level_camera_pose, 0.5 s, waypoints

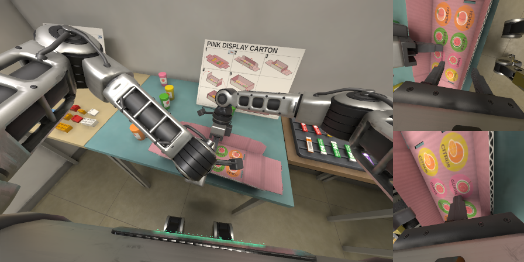R 71 465 271, -14 90 -41, 30 44 85, 0. L 24 408 183, 13 92 37, -30 39 -87, 63. Base. Head 6 52. Camera 480, 0 79 62, 100 0 0
R518616318486590459530544585000 L506602296513592537470539413063 B500500500 E500500

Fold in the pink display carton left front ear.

R518619317486590459530544585000 L484602306513592537470539413105
